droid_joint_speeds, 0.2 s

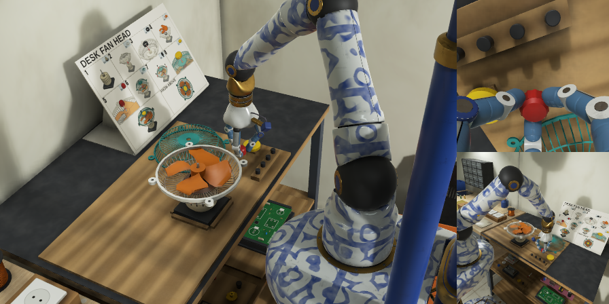R joints 56 39 30 105 -27 43 -52, 449 -249 52, 1 1 -100, 76 65 1, 20, tips 0 -17 145, 16 9 146, -17 10 146. Torso joints 557. Base. Camera -107 801 960, 39 -69 -61, -88 -47 -4

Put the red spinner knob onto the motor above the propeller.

[0.14, -0.41, 0.41, 0.14, 0.12, 0.33, -0.62, 0.96, 0.000, 0.000, 0.000, 0.000, 0.000, 0.000, 0.000, 0.000, 0.000, 0.000, 0.000, 0.000, 0.00]
